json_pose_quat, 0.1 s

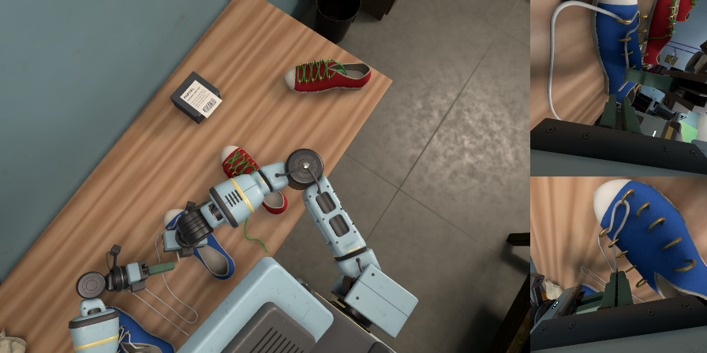R 541 -24 88, 17 45 -88, -64 -62 -44, 2. L 526 27 96, -56 -67 -48, -20 -45 87, 10. Base. Camera 350 -181 1175, 10 -16 -98, -80 -60 1
{"right": {"position": [0.541, -0.024, 0.088], "rotation": [0.249, -0.901, 0.356, 0.006], "gripper": 0.002}, "left": {"position": [0.526, 0.027, 0.096], "rotation": [0.465, 0.827, -0.238, -0.207], "gripper": 0.010}, "base": [0.000, 0.000, 0.000]}

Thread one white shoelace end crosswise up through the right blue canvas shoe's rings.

{"right": {"position": [0.554, -0.041, 0.103], "rotation": [0.273, -0.882, 0.384, 0.013], "gripper": 0.000}, "left": {"position": [0.537, 0.021, 0.095], "rotation": [0.458, 0.822, -0.295, -0.164]}}
